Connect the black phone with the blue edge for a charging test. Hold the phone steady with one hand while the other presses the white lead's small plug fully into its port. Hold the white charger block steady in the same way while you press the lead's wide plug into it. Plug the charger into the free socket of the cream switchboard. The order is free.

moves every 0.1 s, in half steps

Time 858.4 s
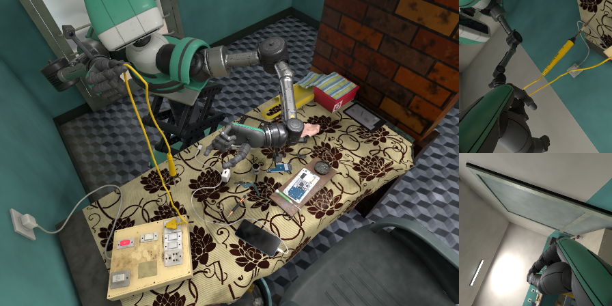C554 R440587368589461475472499404000t516541624i517551626m507545563r490543556l478542551e344646446 L482648352435492425576500434032t515486624i515421625m506456575r490460566l478461560e529645453

hold
hold
hold
hold
hold
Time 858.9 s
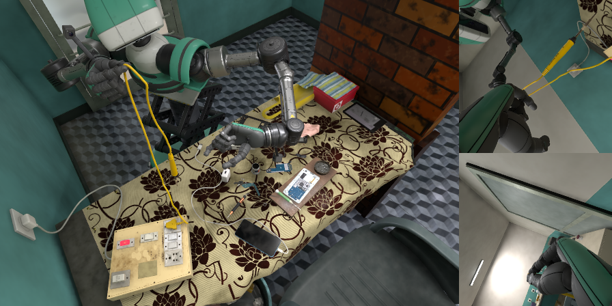C554 R440587368589461475472499404000t516541624i517551626m507545563r490543556l478542551e344646446 L482648352435492425576500434032t515486624i515421625m506456575r490460566l478461560e529645453

hold
hold
hold
hold
hold
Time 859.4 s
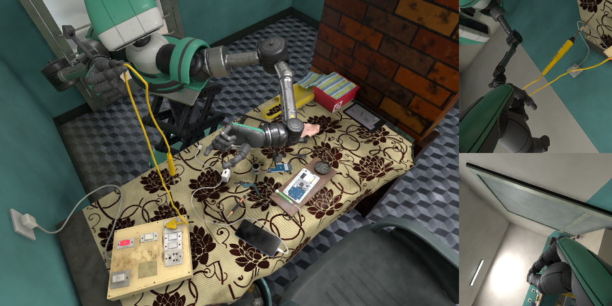C554 R440587368589461475472499404000t516541624i517551626m507545563r490543556l478542551e344646446 L482648352435492425576500434032t515486624i515421625m506456575r490460566l478461560e529645453

hold
hold
hold
hold
hold
